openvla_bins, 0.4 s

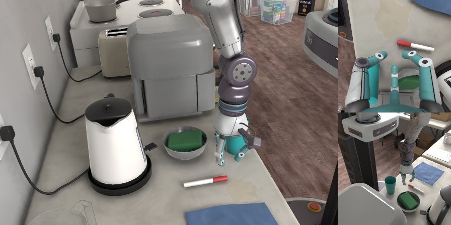R 136 103 759, 0 86 52, -99 -5 10, 33, tips 0 -24 123, 20 12 123, -20 11 123. Camera 549, -7 -85 -52

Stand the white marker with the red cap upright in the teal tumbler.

136 132 127 127 90 104 71 128 128 128 128 128 128 128 128 128
